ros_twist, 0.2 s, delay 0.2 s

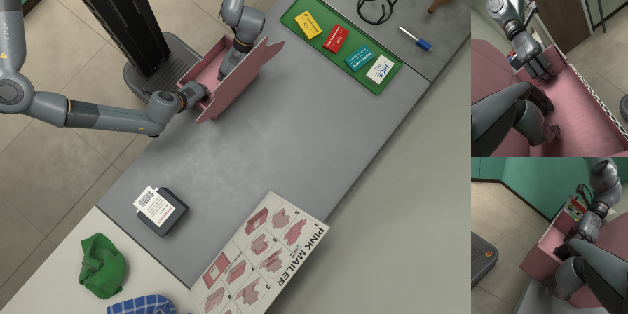R 440 -131 27, 1 1 -100, 5 100 1, 23, tips 17 30 123, 26 70 124, 6 70 124, -15 69 121. L 476 19 19, 1 0 -100, -14 99 0, 30, tips 18 -25 123, 26 -70 124, 6 -71 124, -15 -72 121. Base. Camera 767 -300 1011, -8 11 -99, 77 64 1

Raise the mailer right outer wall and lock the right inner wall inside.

right_twist: {linear: {x: 0.001, y: -0.011, z: 0.001}, angular: {x: 0.00, y: 0.00, z: 0.00}}
right_gripper: {position: 0.002}
right_thumb: {thumb_x: 0.000, thumb_y: 0.006, thumb_z: -0.003}
right_index: {index_x: 0.000, index_y: -0.007, index_z: -0.002}
right_middle: {middle_x: 0.000, middle_y: -0.008, middle_z: 0.000}
right_ring: {ring_x: 0.000, ring_y: 0.000, ring_z: 0.000}
left_twist: {linear: {x: 0.000, y: 0.000, z: 0.000}, angular: {x: 0.00, y: 0.00, z: 0.00}}
left_gripper: {position: 0.032}
left_thumb: {thumb_x: 0.000, thumb_y: 0.000, thumb_z: 0.000}
left_index: {index_x: 0.000, index_y: 0.000, index_z: 0.000}
left_middle: {middle_x: 0.000, middle_y: 0.000, middle_z: 0.000}
left_ring: {ring_x: 0.000, ring_y: 0.000, ring_z: 0.000}
cmd_vel: {linear: {x: 0.000, y: 0.000}, angular: {z: 0.00}}
